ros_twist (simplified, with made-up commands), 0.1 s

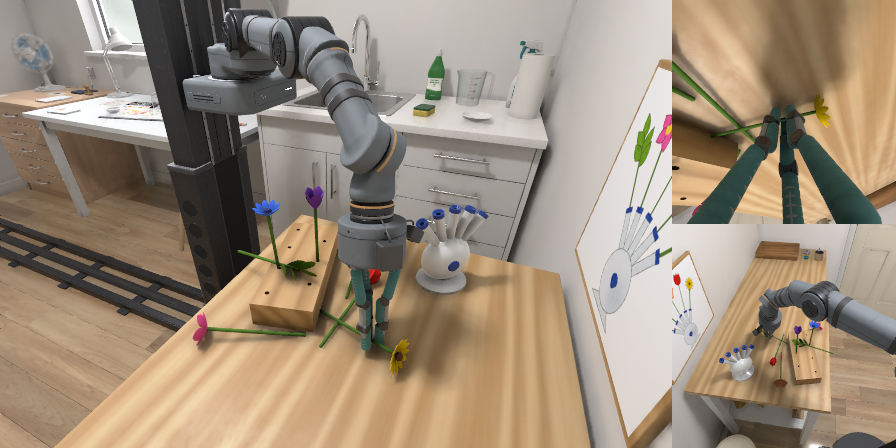R 631 -455 22, 14 -25 -96, 97 21 9, 11. Base. Camera 733 -818 464, -35 78 -52, 91 41 0

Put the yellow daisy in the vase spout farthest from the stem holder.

twist: {linear: {x: 0.037, y: 0.049, z: 0.130}, angular: {x: 0.07, y: -0.05, z: 0.09}}
gripper: {position: 0.009}
cmd_vel: {linear: {x: 0.000, y: 0.000}, angular: {z: 0.00}}
